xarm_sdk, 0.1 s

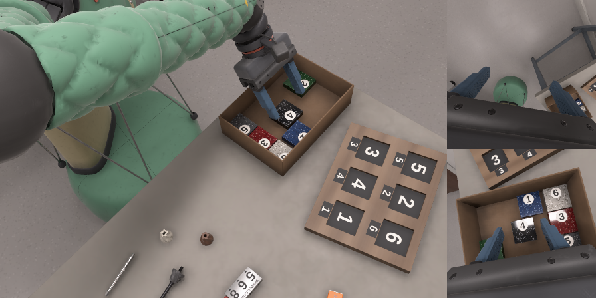R 570 -308 858, 39 -32 -86, -63 -78 0, 68. L 809 13 1055, 0 0 -100, 0 -100 0, 110. Camera 569 -847 1582, -13 50 -85, 99 7 -12
right.set_servo_cartesian([570.3, -307.7, 858.1, 179.8, -30.2, -39.1])
right.set_gripper_position(522)
left.set_servo_cartesian([809.0, 12.7, 1055.3, -179.9, 0.1, 0.0])
left.set_gripper_position(850)

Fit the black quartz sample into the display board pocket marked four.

right.set_servo_cartesian([570.1, -306.6, 842.7, 179.9, -30.2, -39.1])
left.set_servo_cartesian([808.8, 12.9, 1055.4, -179.9, 0.1, 0.0])
